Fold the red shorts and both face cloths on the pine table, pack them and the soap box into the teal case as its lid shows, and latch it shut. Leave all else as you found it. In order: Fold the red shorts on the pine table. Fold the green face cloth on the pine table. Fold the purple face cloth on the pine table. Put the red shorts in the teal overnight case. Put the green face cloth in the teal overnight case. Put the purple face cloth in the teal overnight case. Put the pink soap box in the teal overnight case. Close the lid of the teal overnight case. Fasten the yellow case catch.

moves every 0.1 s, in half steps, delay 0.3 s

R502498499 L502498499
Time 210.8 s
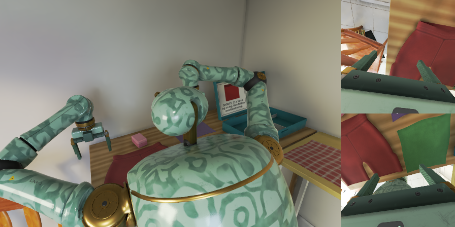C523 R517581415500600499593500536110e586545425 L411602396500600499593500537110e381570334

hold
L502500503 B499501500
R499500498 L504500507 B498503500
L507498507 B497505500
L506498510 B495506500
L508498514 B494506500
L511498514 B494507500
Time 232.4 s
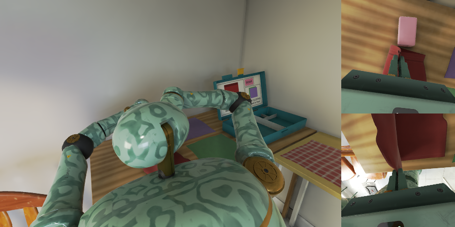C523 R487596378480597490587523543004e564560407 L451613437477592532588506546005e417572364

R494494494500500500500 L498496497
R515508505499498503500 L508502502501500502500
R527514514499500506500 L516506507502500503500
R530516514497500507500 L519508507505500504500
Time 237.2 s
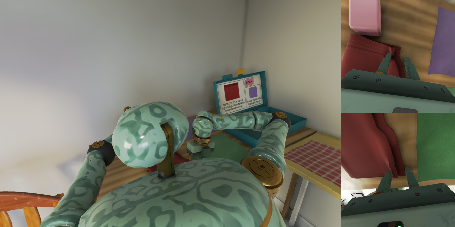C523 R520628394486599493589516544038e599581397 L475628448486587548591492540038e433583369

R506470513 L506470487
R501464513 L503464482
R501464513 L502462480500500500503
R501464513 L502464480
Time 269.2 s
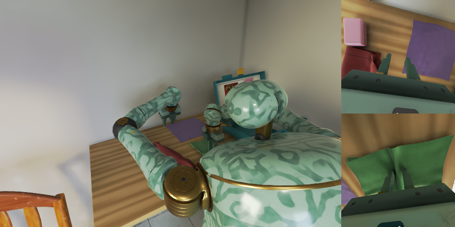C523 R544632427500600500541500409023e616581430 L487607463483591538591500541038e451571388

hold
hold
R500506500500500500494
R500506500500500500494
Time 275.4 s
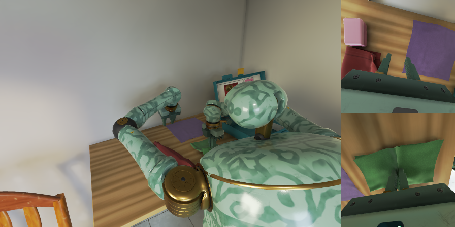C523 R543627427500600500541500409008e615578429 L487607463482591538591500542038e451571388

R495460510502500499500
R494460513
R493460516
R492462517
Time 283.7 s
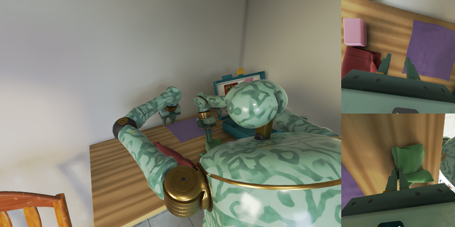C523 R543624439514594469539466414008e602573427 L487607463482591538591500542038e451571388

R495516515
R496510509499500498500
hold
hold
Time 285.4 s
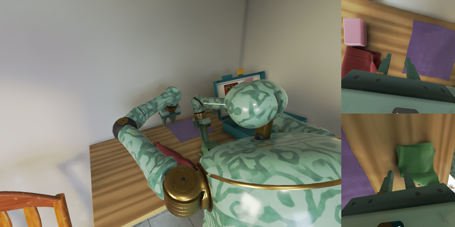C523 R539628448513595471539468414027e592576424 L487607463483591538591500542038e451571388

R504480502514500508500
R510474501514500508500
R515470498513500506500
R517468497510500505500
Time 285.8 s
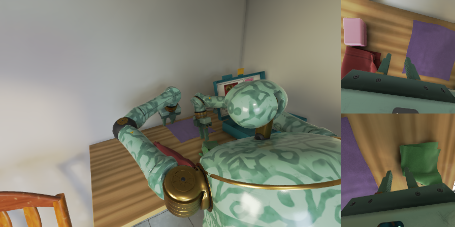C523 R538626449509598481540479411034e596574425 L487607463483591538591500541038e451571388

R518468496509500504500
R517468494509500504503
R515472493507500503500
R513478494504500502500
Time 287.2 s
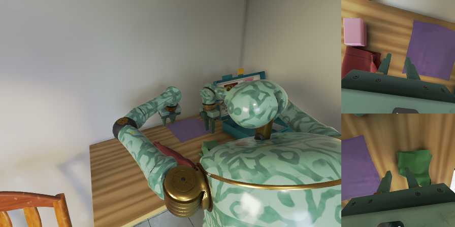C523 R545614448502600495541495409037e611567427 L487607463483591538591500541038e451571388

R536484478501474502500 L509488450483500492500
R536484475501472502500 L514490447483500492500
R535484474501470502500 L520494445485502495500
R534486475501468502500 L526500447488502496500
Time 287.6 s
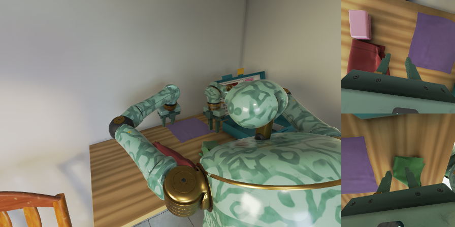C523 R551611445502600497556496417039e619566427 L488604455486594531591500541041e449567385

R532488471503468501500 L533500447490502495500
R530490468503466501500 L539500448488502496500e502494499
R527494467500466500500 L542500451488502496500e507492503
R523498469500466500500 L544502454491502496500
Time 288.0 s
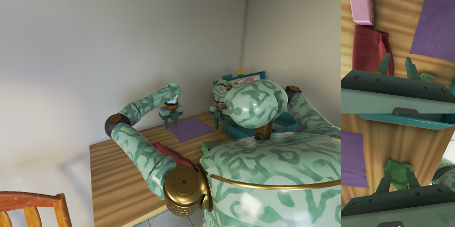C523 R559608440501600499573499432040e628564426 L492604444490597521591500540041e447564382

R522498468500466500500 L547502455491502496500
R521498466499466498500 L549502458488504496500
R522498468499466498500 L550502462488504496500
R520498467497466499500 L551502464490502495500
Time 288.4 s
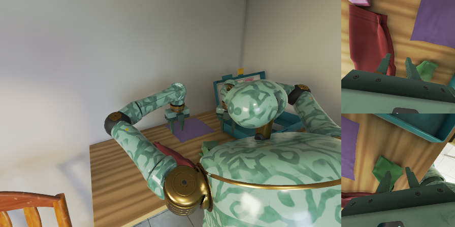C523 R564607434500600500586500450040e636562424 L499604435494599515592500539041e448561381

R518498468498468501500 L553504468492502495500
R517498471500470500500 L552506473493502497500
R517500471500470500500 L551510480494500499500
R516498472499470498500 L548512487496500498500
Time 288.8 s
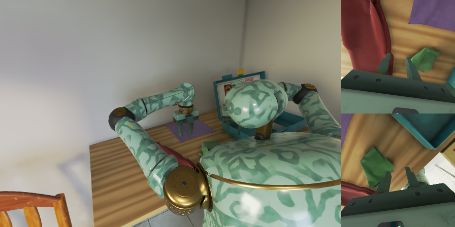C523 R569607426500600500597500477040e641562422 L512605425497600506593500537041e452558384

R512498474499472498500 L546514491496500498500
R510498475500474500500 L542516493496500498500
R511500477500476500500 L540514497
R509500480500480500500 L536512497499500498500
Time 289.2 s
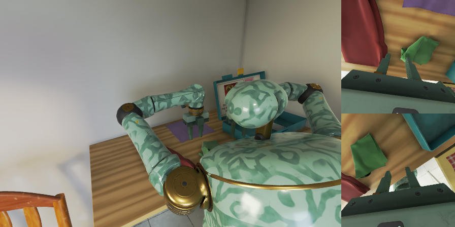C523 R573607420500600500600500500040e644561421 L523607421499600503593500536041e459556388

R504498488500488500500 L520506497e512510512
L506502499
hold
hold
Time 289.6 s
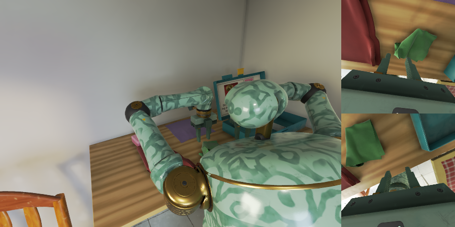C523 R575607415500600501598500518040e647561420 L532610420500600500593500537041e465557392

L499506498
L499516498
L498524501
L498526501
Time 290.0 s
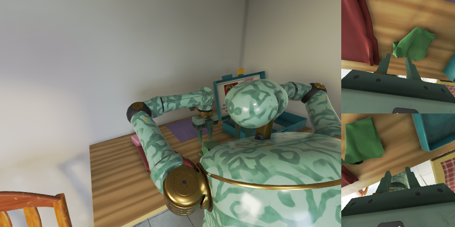C523 R575607415500600500598500520040e647561420 L532611420500600500593500537041e465558393

L499526498
L499526498
L497522499
L497520499
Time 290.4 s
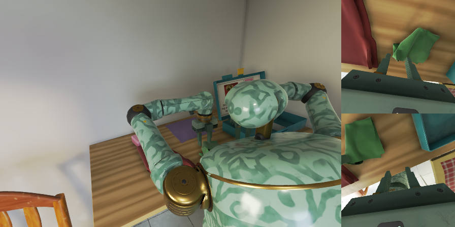C523 R575607415500600500598500520040e647561420 L532615420500600500593500537041e465561394

hold
L502502499
hold
L501498497500500500479
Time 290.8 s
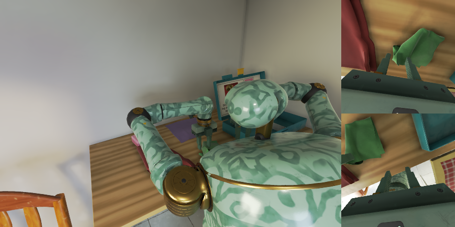C523 R575607415500600500598500520040e647561420 L531621420500600500593500537041e464564395

hold
hold
L500500500
L500500500500500500480
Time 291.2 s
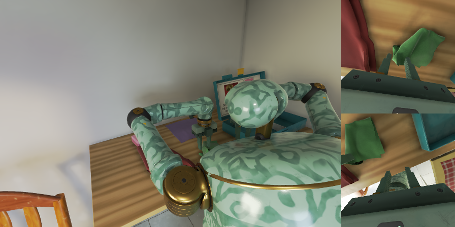C523 R575607415500600500598500520040e647561420 L532621420500600500593500537022e464564395

hold
hold
hold
hold
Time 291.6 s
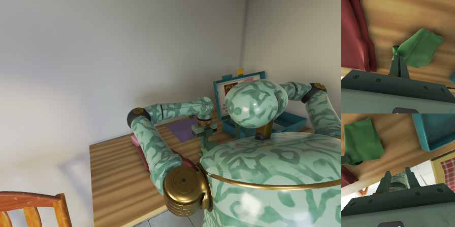C523 R575607415500600500598500520040e647561420 L532621421500600500593500537002e464565395

hold
L499488503
L496476509
L496470512
L494470513
L492470517
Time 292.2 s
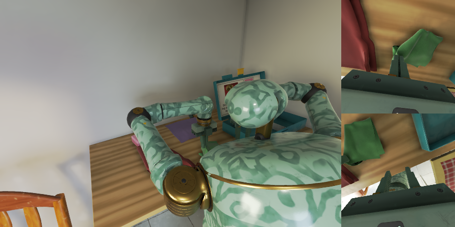C523 R575607415500600500598500520040e647561420 L531620421500600500593500537002e464564395

L492468521
L491470527
L490474530
L485478533
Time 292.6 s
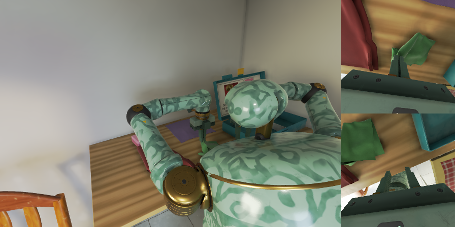C523 R575607415500600500598500520040e647561420 L530613425500600500593500537002e464561394

L484482535500498500500
L484484538500496500500e506506506
L486488539501496502500
L486492539
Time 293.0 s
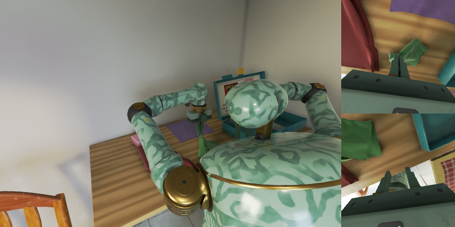C523 R575607415500600500598500520040e647561420 L528608431500600500593500537002e466559394

L485492540503498501500
L485496540502496499500
L484500538
L484506535
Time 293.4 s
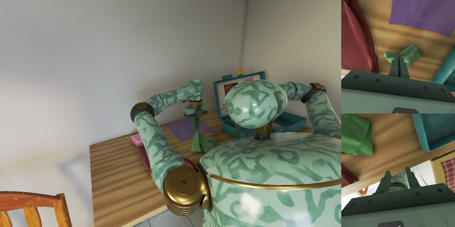C523 R575607415500600500598500520040e647561420 L524606441500600500592500539002e468560395

L485510533
L488512531501498502500
L489512528
L489514523
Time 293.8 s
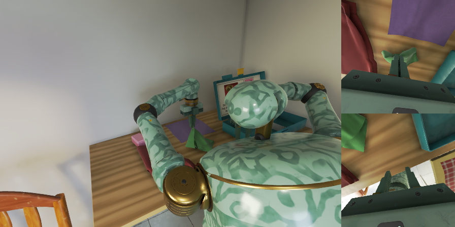C523 R575607415500600500598500520040e647561420 L520607449500600500592500540002e470562397

L491512520
L495506510
hold
L499498498
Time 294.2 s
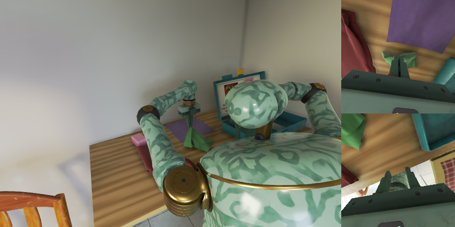C523 R575607415500600500598500520040e647561420 L518609455499600500591501541002e473564399

hold
hold
L507482493501498494500
L513462487504498491500
L516452483504500491500
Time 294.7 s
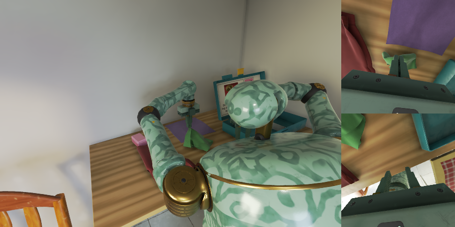C523 R575607415500600500598500520040e647561420 L517610456499600500591500541002e473565400

L516448483504500491500
L516446481505500490500
L519442477506500487500
L519440474506500487500
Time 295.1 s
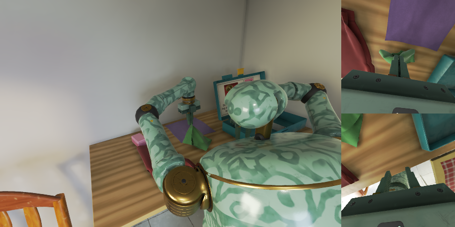C523 R575607415500600500598500520040e647561420 L519604454504600502591495542002e472562398

L518440472504500488500
L519438470503500489500
L521438469504500491500
L518440468504500491500
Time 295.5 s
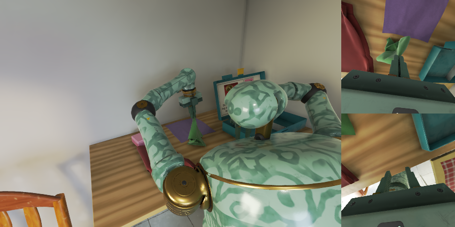C523 R575607415500600500598500520040e647561420 L523592450513599507590485541002e469557394

L518440468504500491500
L518442468504502491500
L517446466504502491500e496482486
L517450466504500491500
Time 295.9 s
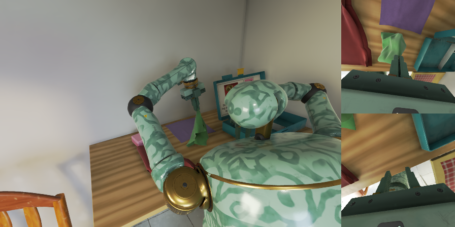C523 R575607415500600500598500520040e647561420 L527579443520597510588477541002e468550390

L516454469502500492500
L516458472503500493500e501496497
L511464477503500493500e500516512
L505480485e500516512
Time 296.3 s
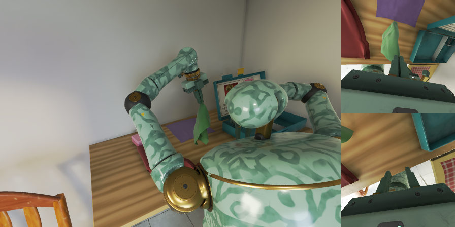C523 R575607415500600500598500520040e647561420 L530568437526596512587471539002e467545386

L501494494e501508506
hold
hold
hold
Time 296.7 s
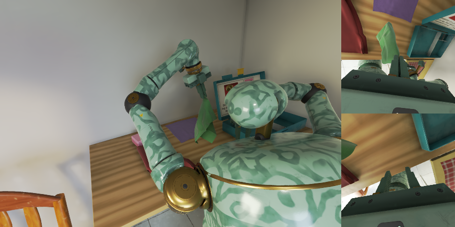C523 R575607415500600500598500520040e647561420 L533560432531594514586466539002e467546387

hold
hold
hold
hold
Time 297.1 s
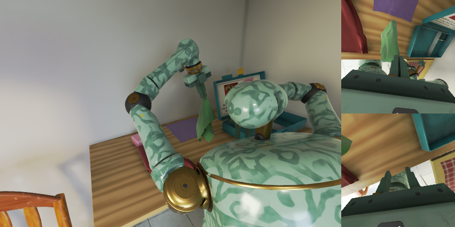C523 R575607415500600500598500520040e647561420 L533560432531594514586466539002e468547387

hold
hold
hold
hold
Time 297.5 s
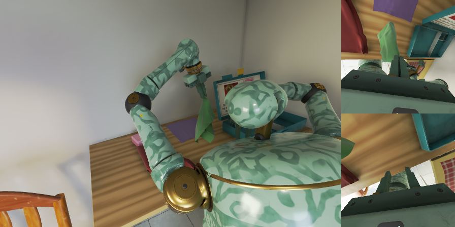C523 R575607415500600500598500520040e647561420 L533560432531594514586466539002e468547387

hold
hold
hold
hold
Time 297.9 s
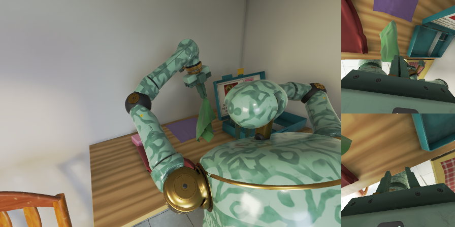C523 R575607415500600500598500520040e647561420 L533560432531594514586466539002e468547387

hold
hold
hold
hold
